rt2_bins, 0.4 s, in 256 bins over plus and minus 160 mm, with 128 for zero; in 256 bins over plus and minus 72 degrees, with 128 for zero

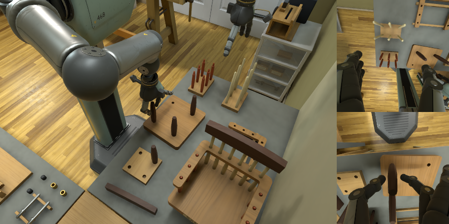R 336 -79 120, 0 2 -100, 1 100 2, 32, tips 0 -25 145, 23 102 130, 0 24 146, -23 101 131. L 512 226 317, 0 0 -100, 0 -100 0, 126, tips 0 76 145, 23 -74 147, 0 -74 147, -23 -74 147. Base. Camera 694 -522 823, -33 52 -79, 84 54 0

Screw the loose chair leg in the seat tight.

0 127 129 125 128 127 208 189 128 128 128 128 128 128 128 128 128 128 129 127 128 128 128 128 128 128 0 128 128 128 128 128 128 128 128 128 128 128 128 128 128 128
